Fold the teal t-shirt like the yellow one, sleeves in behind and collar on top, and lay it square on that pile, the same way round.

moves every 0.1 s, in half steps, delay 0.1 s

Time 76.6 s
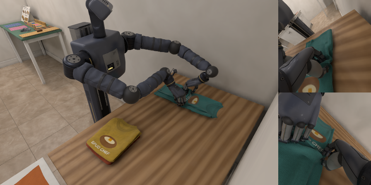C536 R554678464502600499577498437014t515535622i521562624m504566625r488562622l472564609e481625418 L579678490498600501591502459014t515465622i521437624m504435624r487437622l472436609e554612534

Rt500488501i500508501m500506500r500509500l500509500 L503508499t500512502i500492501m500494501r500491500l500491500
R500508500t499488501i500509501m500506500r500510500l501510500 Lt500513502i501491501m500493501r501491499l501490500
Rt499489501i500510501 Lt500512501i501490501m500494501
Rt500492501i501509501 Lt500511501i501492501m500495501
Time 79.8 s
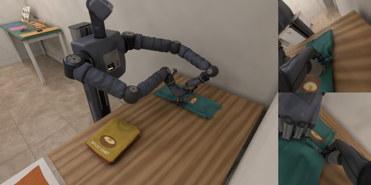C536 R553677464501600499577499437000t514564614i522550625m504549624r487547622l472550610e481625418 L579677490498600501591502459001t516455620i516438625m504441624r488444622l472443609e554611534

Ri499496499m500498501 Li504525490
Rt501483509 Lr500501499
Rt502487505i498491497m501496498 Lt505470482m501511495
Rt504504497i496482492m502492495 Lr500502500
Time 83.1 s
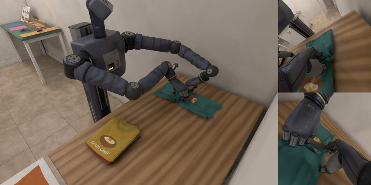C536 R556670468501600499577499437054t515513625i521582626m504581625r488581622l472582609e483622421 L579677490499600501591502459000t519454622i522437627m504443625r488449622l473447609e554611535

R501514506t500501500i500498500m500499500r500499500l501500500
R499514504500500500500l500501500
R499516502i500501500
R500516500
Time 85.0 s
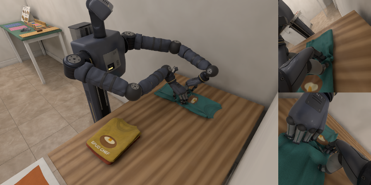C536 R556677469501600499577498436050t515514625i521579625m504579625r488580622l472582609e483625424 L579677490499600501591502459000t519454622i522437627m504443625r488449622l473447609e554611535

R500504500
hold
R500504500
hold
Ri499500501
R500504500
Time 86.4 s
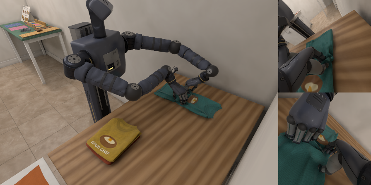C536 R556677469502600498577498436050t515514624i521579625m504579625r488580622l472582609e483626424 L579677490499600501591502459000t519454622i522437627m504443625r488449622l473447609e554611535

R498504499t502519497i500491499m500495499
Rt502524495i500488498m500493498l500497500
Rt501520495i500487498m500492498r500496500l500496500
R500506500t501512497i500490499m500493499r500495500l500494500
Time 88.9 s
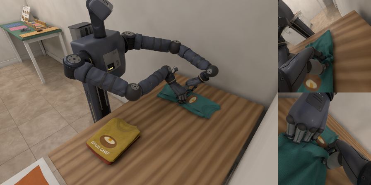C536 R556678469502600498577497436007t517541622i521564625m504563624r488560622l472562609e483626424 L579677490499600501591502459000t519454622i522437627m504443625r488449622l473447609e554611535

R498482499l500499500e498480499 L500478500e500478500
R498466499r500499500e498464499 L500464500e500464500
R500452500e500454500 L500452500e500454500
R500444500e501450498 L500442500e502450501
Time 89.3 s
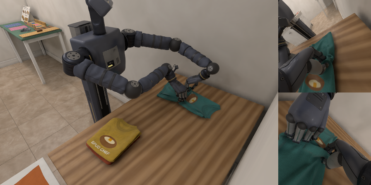C536 R556672469501600499577498436007t517541622i521564625m504563624r488559622l472561609e483622424 L579671490498600501591502459000t519454622i522437627m504443625r488449622l473447609e554607535

R500450500e501454498 L500448500e502454501
R500458500e500460500 L500458500e500460500
R500462500e500460500 L500462500e500462500
R498460499e500460500 L498462499e500462500
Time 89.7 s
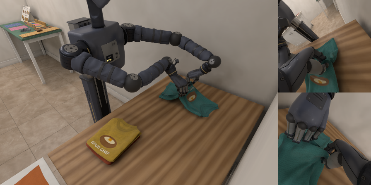C536 R556662469501600499577498436007t517541622i521564625m504563624r488559622l472561609e483612424 L579660490499600501591502459000t519454622i522437627m504443625r488449622l473447609e555597535

R498460499e498462499 L497462501e500460500
R498462499e500460500 L499460502e500458500
R500460500e500458500 L500458500e500458500
R500458500e500458500 L500460500e499460497
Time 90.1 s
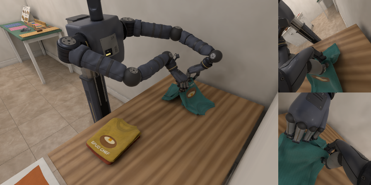C536 R556653469501600499577498436007t517541622i521564625m504563624r488559622l472561609e483603424 L579652490499600501591502459000t519454622i522437627m504443625r488449622l473447609e555588535

R499462502e499460502 L500464500e499460497
R500474500e499468502 L500474500e499466497
R500488500e499482502 L498486499
hold
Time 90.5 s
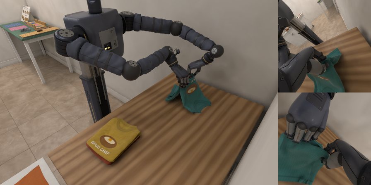C536 R556646469501600498577498436007t517541622i521564625m504563624r488559622l472561609e483594424 L579645490499600501591502459000t519454622i522437627m504443625r488449622l473447609e555579535

L500500500
hold
hold
hold
hold
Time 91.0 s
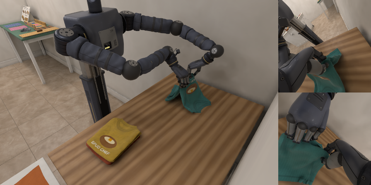C536 R556646469501600499577498436007t517541622i521564625m504563624r488559622l472561609e483594424 L579645490498600501591502459000t519454622i522437627m504443625r488449622l473447609e554578535

hold
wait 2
R498498499 L500496500
R498494499 L500494500
R500490500 L500490500
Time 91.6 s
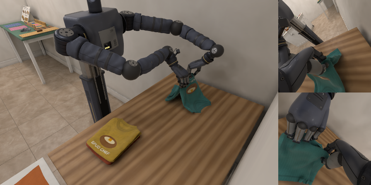C536 R556646469501600499577498436007t517541622i521564625m504563624r488559622l472561609e483594424 L579644490499600501591502459000t519454622i522437627m504443625r488449622l473447609e555578535

R500486500 L497484501
R498480499500498500500 L497478501499500497500
R498476499 L498474499
R498474499 L498470499499500497500
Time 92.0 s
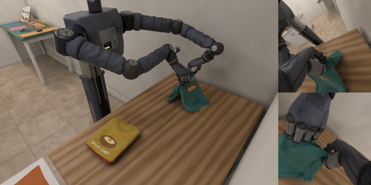C536 R556642469502600499577498437007t517541622i521564625m504563624r488559622l472561609e483592423 L579641490500600500591500459000t520454622i522437627m504443625r488449622l473447609e555577536

R497470498500498500500 L498466499499498497500
R497466498 L497462501497498498500e503474517
R495462497499498497500 L496460499498498496500e503466517
R496462495e503478488 L496460499e501472513
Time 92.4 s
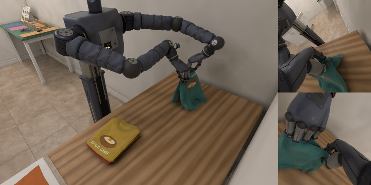C536 R556636468502600498578498438007t517541622i521564625m504563624r488559622l472561609e483590422 L579633490502600499591498460000t519454622i522437627m504443625r488449622l473447609e555573539

R496464492500498500500e504464486 L496460499499500497500e501478513
R496468492e506458484 L495464497498500496500e499474512
R494468494500498500500e504468486 L494468498498498496500e501470510
R494468494498496499500 L494466498e501474510
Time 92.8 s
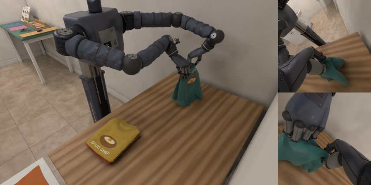C536 R555628467503600498579497439007t517541622i521564625m504563624r488559622l472561609e484583419 L578625490505600498591495460000t519454622i522437627m504443625r487449622l473447609e556567541

R496470492498494499500 L492468497499496497500e499482509
R496470488500490500500e497470476 L492468494499492497500
R496470485500488500500e493460467 L488468492498490499500
R492470483499486497500e494466469 L484470492498490499500
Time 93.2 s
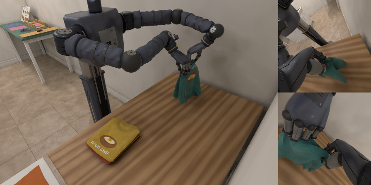C536 R554621465503600498582496444007t517541622i521564625m504563624r488559622l472561609e484578415 L576618489507600498593493464000t519454622i522437627m504443625r487448622l473447609e556563543

R492470480499486497500 L482470491499488497500
R493470478498486499500 L479472488499488497500
R494474477500486500500 L477474487498488499500
R492478476500486500500 L476478486498488499500
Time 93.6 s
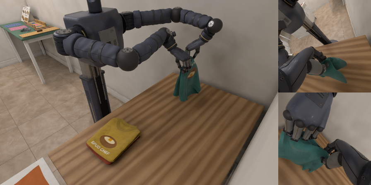C536 R553615461505600497588494453007t518541622i521564625m504563624r488559622l472561609e482572408 L572612487509600498596491472000t519454622i522438627m504443625r487449622l473447609e555560545

R492482476499486497500 L476482486498488499500
R494488477499484497500 L476488486500486500500
R493494478498482499500 L476492486501484498500
R493496478500480500500 L476496486499484497500
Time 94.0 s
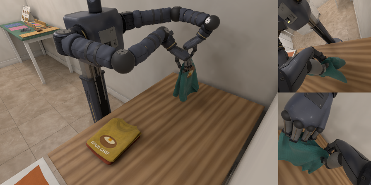C536 R551612455507600498593493463007t518542622i521564625m504563624r488559622l472561609e478571400 L567609484510600498598490482000t519454622i522438627m504443625r487449622l473447609e555559547

R493496478501480498500 L474496485498482499500
R493496478501478498500 L473496487500480500500e498494511
R492498480501478498500i500489497 L471498486500480500500e498494511
R493498478499478497500 L472498484500480500500e498498511
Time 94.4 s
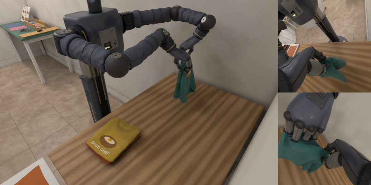C536 R550611451508600499597492479007t518542622i521564625m504563624r488559622l472561609e473571393 L561608481511599500599489495000t519454622i522438627m504443625r487449622l473447609e555559548

R493498478499478497500 L471498483501480498500e498500511
R493498478500478500500m500494499 L470498484499480497500e498496511
R493498478500478500500e473512475 L468498483498480499500e498504511
R493498478501478498500t499514494e473512475 L468496483500478500500e501508506
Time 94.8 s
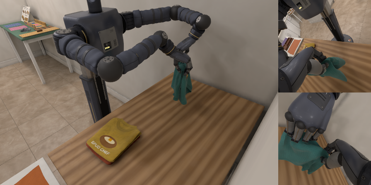C536 R548611446509600500599491495007t519542622i521564625m504562625r488559622l472561609e467572387 L555608477512599502599487511000t519454622i522438627m504443625r488449622l473447609e555558550

R493498478501478498500i499488497r500499500l500499500 L467498481500480500500
R492500480500480500500 L469498482498482499500
R492500483500482500500 L472498484498484499500
R494498484501484498500t498515494i500488496m500494498l500499500 L475498488500486500500
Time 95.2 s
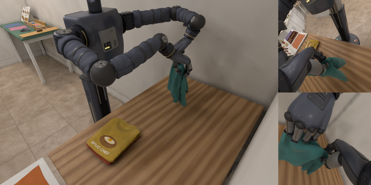C536 R547611442510600502599490511006t519541622i521564625m504561625r488558622l472560609e461573382 L548607473512599504596487525000t519454622i522438627m504443625r488449622l473447609e554559551

R494498487499488497500r500499500 L478500490500488500500
R497500491500490500500 L482500491498490499500
R498500492500492500500i500487496 L486500493498492499500
R499498494500494500500 L492500494500494500500
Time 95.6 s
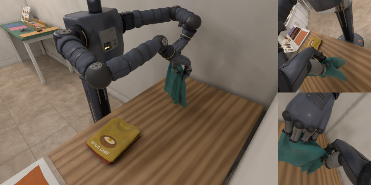C536 R546611439510599503597489520006t519542622i521564625m504561625r488557622l472559609e458573379 L543607471513599504593487533000t519454622i522438627m504443625r488449622l473447609e554559551

R497500498l500499500
L498500499
hold
R500500500
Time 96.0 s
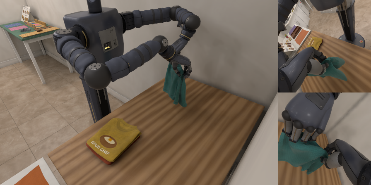C536 R546611438510599503597489522006t519541622i521564626m504561625r488557622l472559609e457574378 L543607470512599505593487535000t519454622i522438627m504443625r488449622l473447609e554559551

hold
Rt498516494
hold
hold
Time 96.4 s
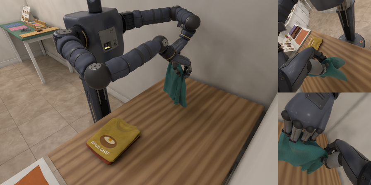C536 R546611438510599503597490522006t520542623i521564626m504561625r488557622l472558609e457574378 L543608470512599505593487535000t519454622i522438627m504443625r488449622l473447609e554559551

Rt498516493m501493497r500499500
hold
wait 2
R500498500500498500500 L497498501501498498500
R498498499500496500500 L496498499501496498500
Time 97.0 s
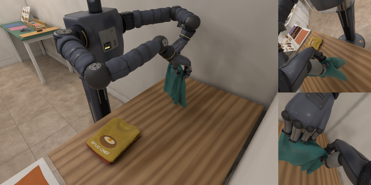C536 R546611438510599503597490522006t520542623i521564626m504561625r488556622l472558609e457574378 L543608470512599505593487535000t519454622i522438627m504443625r488449622l473447609e554559551

R498500499501494498500 L492498497500494500500
R496500499501494498500 L488498497500494500500
R496500499501490498500 L484498494501490498500
R496500499501488498500 L480498494499488497500
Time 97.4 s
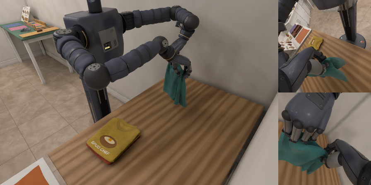C536 R545611438511599503596489525005t520542623i521564626m504561625r488556622l472558609e456574378 L541607470513599506591486538000t519454622i522438627m504443625r488449622l473447609e554559551

R494500498502486497500 L476498493499486497500
R493500500502482497500 L474496492501482498500e498486499
R492500502502478497500 L470496492502480497500
R490500501502478497500 L468496490502478497500
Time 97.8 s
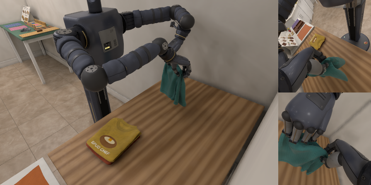C536 R544611438512599506592487536005t521542622i521564626m504561625r488556622l472558609e454575376 L536607468514599508587484548000t519454622i522438627m504443625r488449622l473447609e554557551

R490500501502478497500 L468496490502478497500
R492500502502476497500 L467496492501478498500
R491500503502476497500e492500494 L467498492501478498500
R491502503502478497500 L468498493502476497500
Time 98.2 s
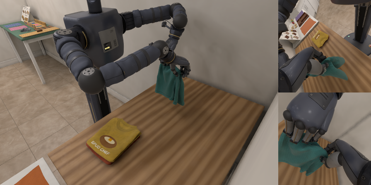C536 R543611439514599509584484551005t521542622i521564626m504561625r488556622l472558609e452577375 L529606467514598512577481561000t519454622i522438627m504443625r488449622l473447609e554555551

R489500505502478497500 L471498493502476497500
R489500505502476497500 L471496493502478497500
R491500506502476497500 L472498495502478497500
R491500506502478497500 L472498495502478497500
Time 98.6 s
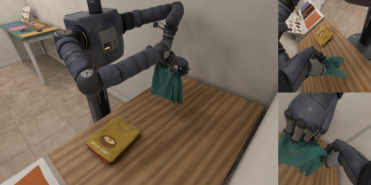C536 R540611440514598513574481565005t521542622i521564626m504561625r488556622l472558609e450578374 L523606465514598516565478573000t519454622i522438627m504443625r488449622l473447609e554552549

R492500509502478497500 L473498497501478498500
R493502507502478497500 L475498498501478498500e496476488
R493502507504478498500 L475498498502480497500e499478487
R490500508504480498500 L475498498503482499500e498484484
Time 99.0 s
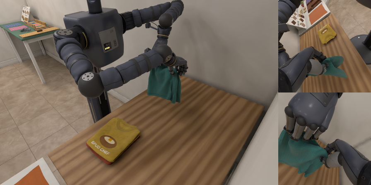C536 R539611442514597517562478576005t521542622i521564626m504560625r488556622l472558609e451581375 L517605465513597520552476582000t519454622i522438627m504443625r488449622l473447609e554549547

R489500509503482499500 L475498498503482499500e498488484
R491500511503484499500 L477498499503482499500e498488484
R489500512503484499500 L477498499503484499500
R489500512504482498500 L478498500501484498500
